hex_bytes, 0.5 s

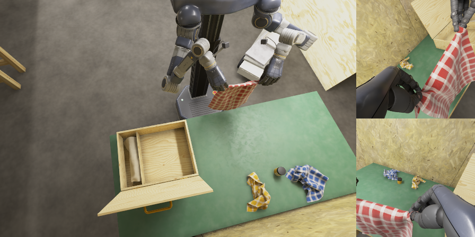R 238 842 537, 47 88 5, 25 -8 -97, 0, tips 14 46 124, 22 53 126, 2 48 126, -13 47 122, -27 48 109. L 449 879 590, -16 99 -3, 20 7 98, 0, tips 20 -46 121, 21 -59 126, 4 -55 124, -13 -51 122, -27 -53 109. Base. Camera 2060, 0 92 39, 100 0 0

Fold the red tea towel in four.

7036F39BE88F72F85CFFF8008008008008008008008008008008008008008008008318E5A2778C7D77D7FFF800800800800800800800800800800800800800800800800800800
